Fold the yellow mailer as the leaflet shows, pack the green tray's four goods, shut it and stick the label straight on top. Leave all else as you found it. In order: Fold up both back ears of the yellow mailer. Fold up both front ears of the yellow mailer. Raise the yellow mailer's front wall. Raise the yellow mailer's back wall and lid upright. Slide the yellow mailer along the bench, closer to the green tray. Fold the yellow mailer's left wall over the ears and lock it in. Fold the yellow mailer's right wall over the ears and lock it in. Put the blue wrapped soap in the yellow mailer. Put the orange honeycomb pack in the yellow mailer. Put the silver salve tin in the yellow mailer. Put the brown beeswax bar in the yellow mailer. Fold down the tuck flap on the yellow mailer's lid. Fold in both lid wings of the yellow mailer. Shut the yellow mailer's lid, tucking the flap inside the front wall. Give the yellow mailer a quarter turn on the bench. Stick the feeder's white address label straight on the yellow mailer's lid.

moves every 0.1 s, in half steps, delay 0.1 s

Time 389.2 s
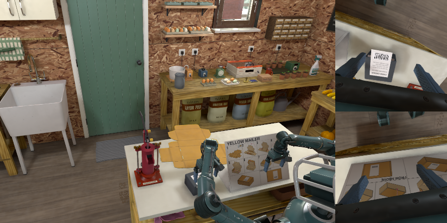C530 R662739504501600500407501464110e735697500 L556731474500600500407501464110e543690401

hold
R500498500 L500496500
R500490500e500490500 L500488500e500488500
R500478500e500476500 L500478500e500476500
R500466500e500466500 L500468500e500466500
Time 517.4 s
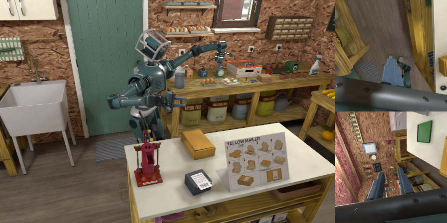C530 R531661560592519534486598484030e423675582 L615674730500600500478500402000e571645781

B472480531
B468478535
B464476539
B462474542
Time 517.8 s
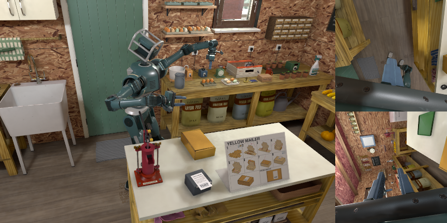C530 R531661564588519543488598483030e420675576 L597674742500600500487500401000e550645789

B460471545
B456468550
B453467552
B451465555
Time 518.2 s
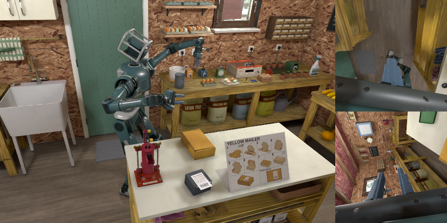C530 R529661571581519555490598481030e418675568 L570674756500600500501500400000e517645796

B449463557
B447461560
B445460561
B443459564
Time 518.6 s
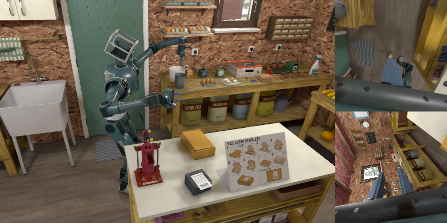C530 R524661579571519568493598480030e416675557 L534674769500600500518500402000e476645799

B443458565
B442457566
B441456567
B439455568
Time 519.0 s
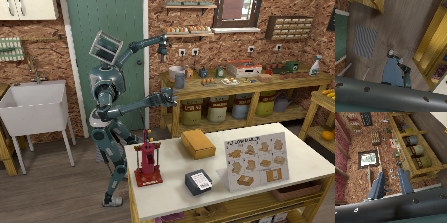C530 R519661588556519581497598479030e416675545 L491674775500600500537500407000e429645793

B440456568
B439455570
B440456568
B439455568
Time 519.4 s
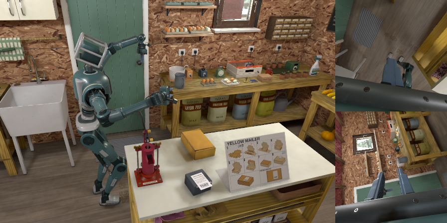C530 R511661595538519590502598479030e419675532 L445674773500600500555500417000e381645778

B441456567
B442457566
B443459564
B444459563
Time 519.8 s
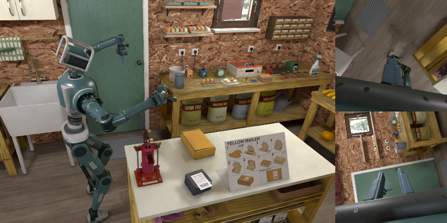C530 R502661600520519596506598480030e425675520 L402674761500600500571500429000e338645753

B446461561
B447461560
B450464557
B451465555
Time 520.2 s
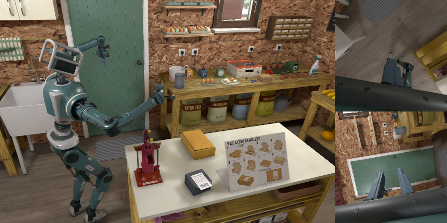C530 R493661603502519598510598481030e432675511 L366673743500600500582500443000e303645724

B453467552
B456469548
B460472545
B463474542
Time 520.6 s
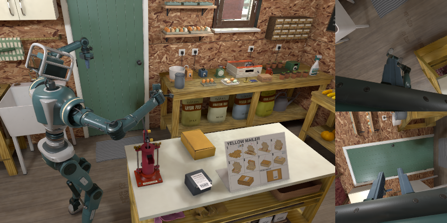C530 R485661604487519597512598483030e439675503 L338673724500600500590500456000e279645694

B466476538
B469479533
B473481530
B476484526
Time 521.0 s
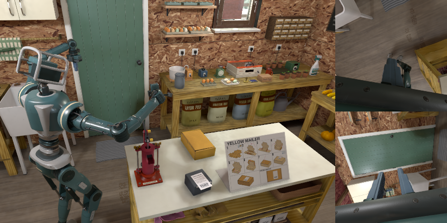C530 R479661604477519595514598484030e445675499 L320673707500600500594500467000e264645670

B480487522
B484489518
B488492514
B492495509
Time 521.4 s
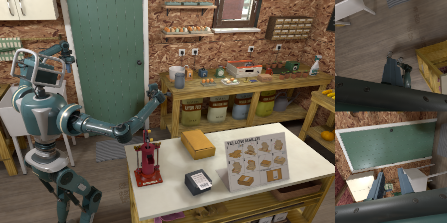C530 R476661604471519594515598485030e449675497 L311673697500600500596500473000e256645655

B496497504
hold
hold
hold
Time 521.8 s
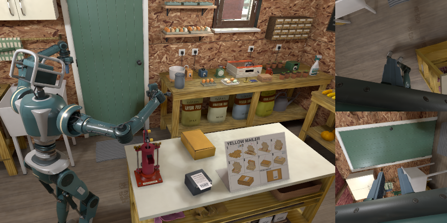C530 R476661604470519593515598485030e450675496 L309673695500600500596500474000e255645651

hold
hold
hold
hold
B500498499
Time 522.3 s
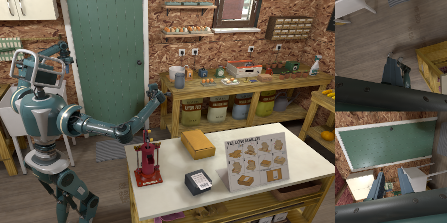C530 R476661604470519593515598485030e450675496 L309674695500600500596500474000e255645651

B499495498
B498492496
B497489494
B496485493
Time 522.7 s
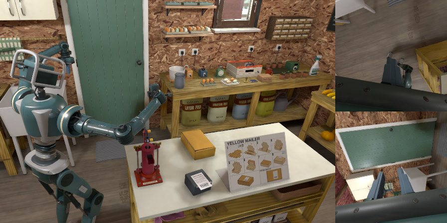C530 R478661601470519594515598485030e451675494 L312674694500600500596500473000e257645650

B495482492
B495479490
B494477489
B493474488
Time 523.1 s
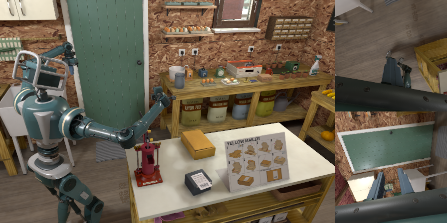C530 R485661591473519594515598485030e455675486 L322674688500600500595500470000e265645646

B492472487
B492470485
B492468484
B491465483
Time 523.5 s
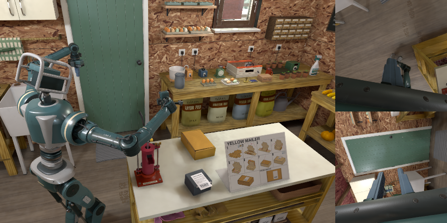C530 R496661575477519595514598484030e461675472 L337674679500600500594500466000e277645640

B490464483
B490463482
B490462482
B489460481
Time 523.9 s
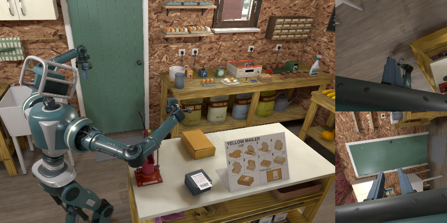C530 R508661555482519597513598484030e468675454 L355674666500600500592500462000e293645631

B489461481
B489460481
B490461481
B490461481
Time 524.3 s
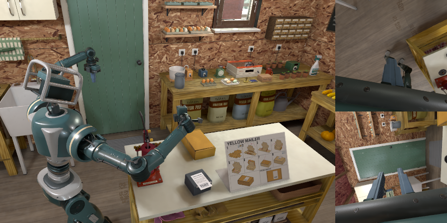C530 R521661531487519597512598483030e475675433 L374674651500600500590500456000e310645620

B490461482
B490462482
B490463482
B490464483
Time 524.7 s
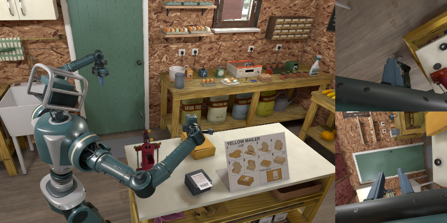C530 R532661508493519598511598482030e480675412 L392673636500600500587500451000e327645608

B490465484
B491467484
B492470485
B493472487
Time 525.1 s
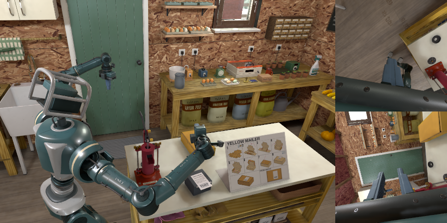C530 R540661487497519598510598482030e484675393 L407673622500600500585500447000e340645596

B494475488
B494477489
B495480490
B495483492
